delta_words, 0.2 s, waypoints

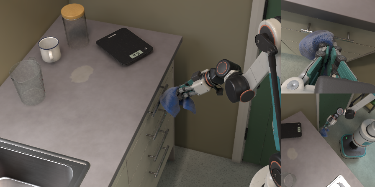R 90 1324 1370, -69 68 27, 36 0 93, 5. Camera 2198, -4 69 72, 100 5 0

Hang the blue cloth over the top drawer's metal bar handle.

R right 4 up 28 near 1 tipaway 3 tipleft 6 close 5
